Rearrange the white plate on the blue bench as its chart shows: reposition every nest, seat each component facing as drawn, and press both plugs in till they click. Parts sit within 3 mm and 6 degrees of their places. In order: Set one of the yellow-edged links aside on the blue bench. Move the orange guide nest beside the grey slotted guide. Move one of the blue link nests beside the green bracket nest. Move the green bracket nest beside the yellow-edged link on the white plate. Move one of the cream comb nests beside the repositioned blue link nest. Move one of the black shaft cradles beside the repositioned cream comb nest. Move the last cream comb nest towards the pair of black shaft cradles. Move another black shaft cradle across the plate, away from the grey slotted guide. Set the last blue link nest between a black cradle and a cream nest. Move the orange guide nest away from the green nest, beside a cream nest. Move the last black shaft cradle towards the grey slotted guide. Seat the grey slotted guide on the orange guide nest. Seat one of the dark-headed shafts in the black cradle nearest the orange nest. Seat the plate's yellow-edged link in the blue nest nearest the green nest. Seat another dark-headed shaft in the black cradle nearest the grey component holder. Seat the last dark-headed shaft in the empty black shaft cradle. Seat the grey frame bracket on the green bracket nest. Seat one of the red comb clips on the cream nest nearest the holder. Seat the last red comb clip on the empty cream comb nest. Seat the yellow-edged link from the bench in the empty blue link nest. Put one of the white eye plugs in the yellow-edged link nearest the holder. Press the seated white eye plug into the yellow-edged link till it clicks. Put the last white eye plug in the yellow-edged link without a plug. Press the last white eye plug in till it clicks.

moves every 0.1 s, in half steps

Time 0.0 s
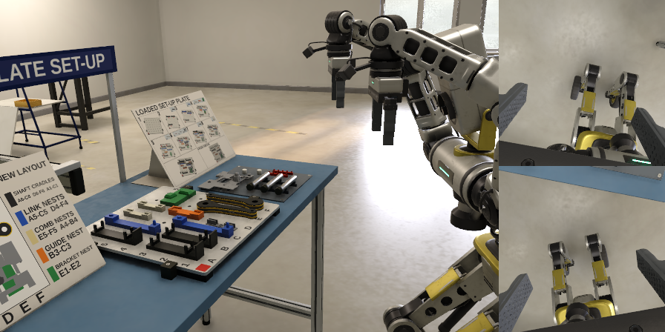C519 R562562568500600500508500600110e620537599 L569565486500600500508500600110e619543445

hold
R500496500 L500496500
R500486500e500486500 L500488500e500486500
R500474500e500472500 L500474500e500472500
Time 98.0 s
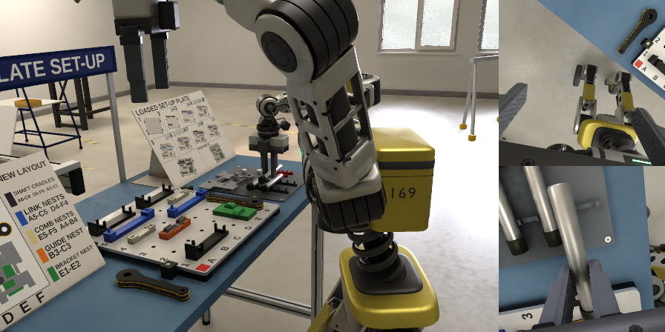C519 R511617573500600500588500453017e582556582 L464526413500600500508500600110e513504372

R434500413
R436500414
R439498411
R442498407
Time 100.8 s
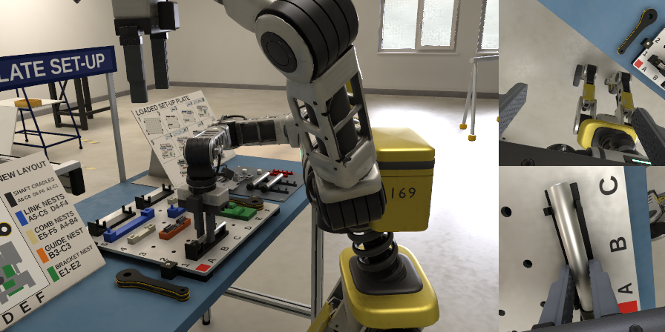C519 R470625491500600500588500453017e483579562 L464526413500600500508500600110e513504372

R500500500
hold
R500502500500500500510
R500502500500500500509
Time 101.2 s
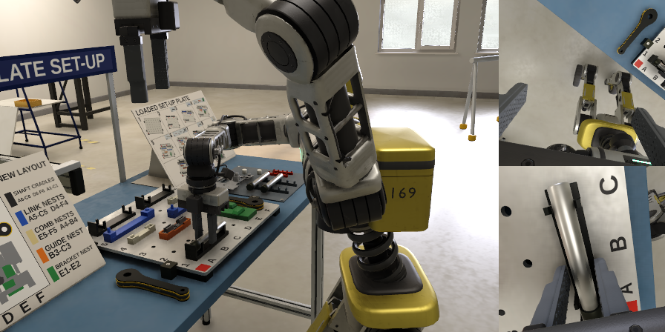C519 R470625491500600500588500453027e483579562 L464526413500600500508500600110e513504372

R502500501
R500488500
R500474500
R501464503500504500500
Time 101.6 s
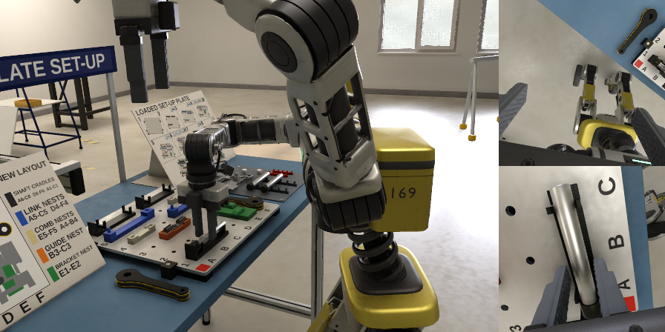C519 R470623491500600500588500453026e483577561 L464526413500600500508500600110e513504372

R503464511500508500506
R509478537500524500500
R516492562500544500500
R521500583500558500500
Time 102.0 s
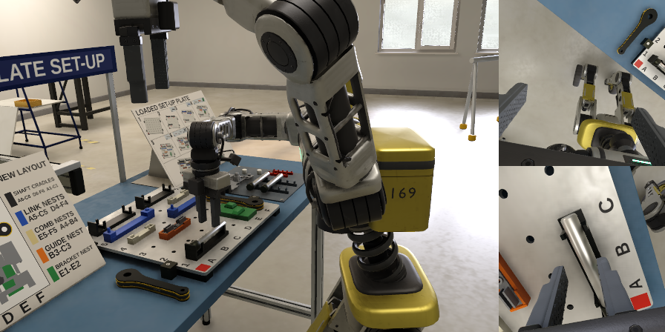C519 R472618498500600500578500438032e487575568 L464526413500600500508500600110e513504372

R525500592500564500500
R525500597501568498500
R525502597501568498500
R525500597500568500500
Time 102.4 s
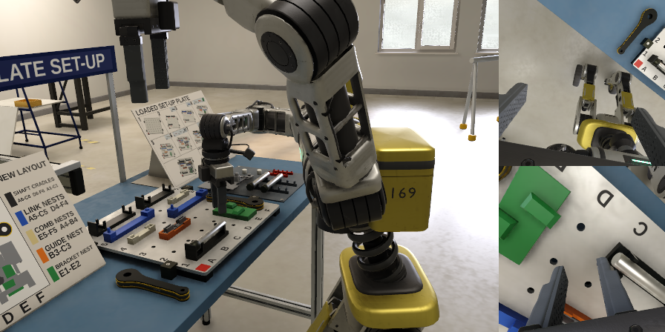C519 R478618521500600500534500406032e507573584 L464526413500600500508500600110e513504372

R525500597500568500500
R525500597500568500500
R525502597501568498500
R522508593501564498500
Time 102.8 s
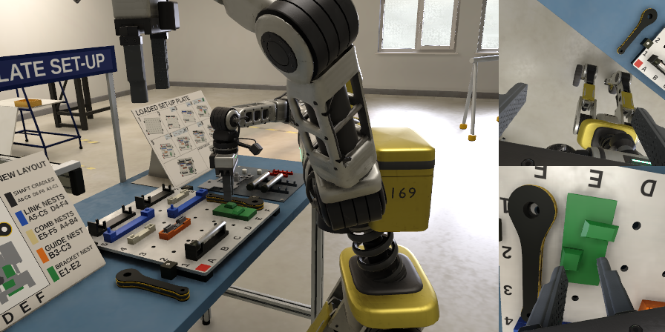C519 R483618542500600499483499401032e531569593 L464526413500600500508500600110e513504372

R520516587502560501500
R516520566502546501500
R512518542500530500500
R506510521500514500500
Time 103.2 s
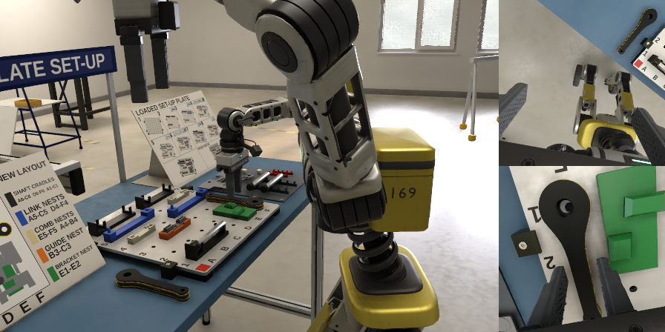C519 R486622554500600499455499411032e546565593 L464526413500600500508500600110e513504372

hold
hold
hold
R501514498
R501530498
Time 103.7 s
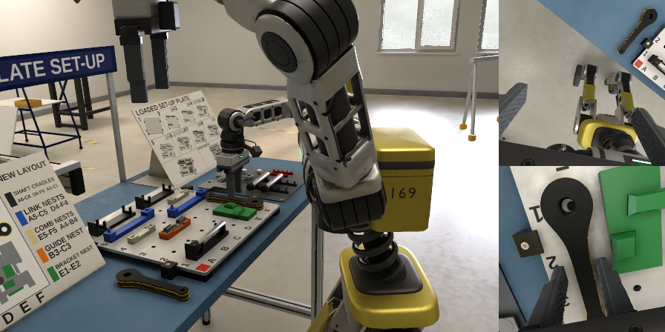C519 R486623554500600500455500411032e547565593 L464526413500600500508500600110e513504372

R500534500
R499526502
R500516500
R498506499500500500478
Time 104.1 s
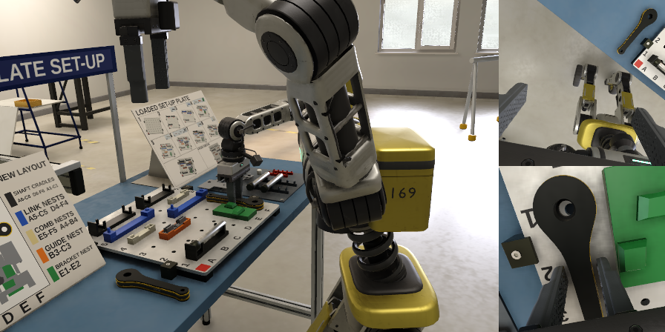C519 R486629554500600500455500411032e547565593 L464526413500600500508500600110e513504372

hold
R500500500
hold
R500498500
R500484500500498500500
